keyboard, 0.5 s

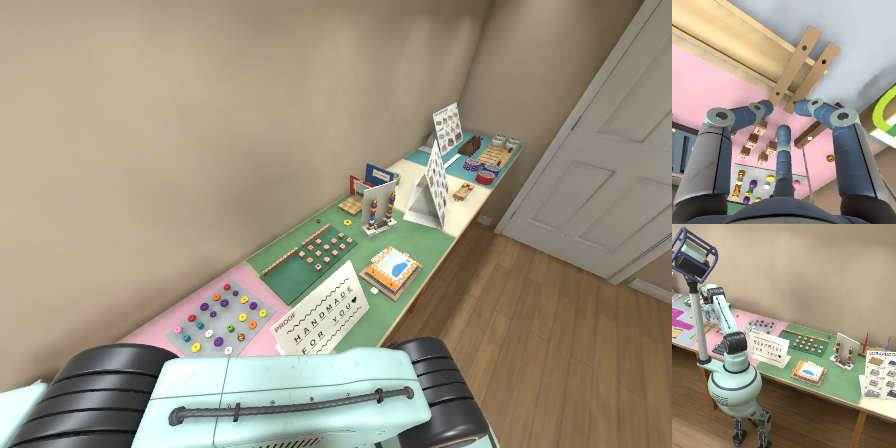R -529 650 -33, -1 100 0, -74 0 68, 29, tips 0 -23 146, 19 11 146, -19 11 146. Base. Camera 741, 0 67 74, 100 0 0

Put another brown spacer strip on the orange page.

B 0 19 0.0
